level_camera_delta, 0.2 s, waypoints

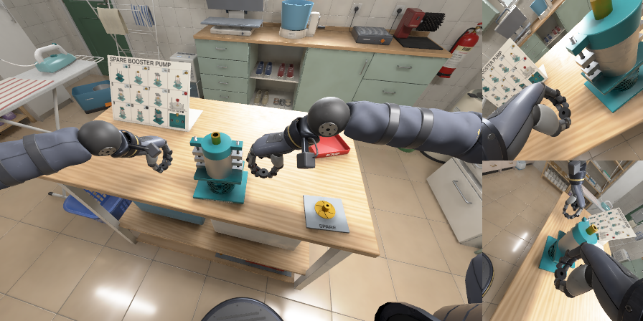R 61 403 323, 1 100 0, -93 1 37, 19, tips 14 29 124, 24 62 125, 6 64 125, -10 42 56, -22 42 51. L -246 451 391, 0 100 0, -27 0 -96, 19, tips 14 -30 124, 24 -62 125, 6 -65 125, -10 -43 56, -22 -42 51. Base. Head -6 48. Camera 586, 0 74 67, 100 0 0

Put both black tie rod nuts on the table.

R510540490500540501485t501514496i499493497m500491496r500500500l500500500 L490550500500512500484t502485496i498508498m500507497r500500500l500500500 B500500500 E504499
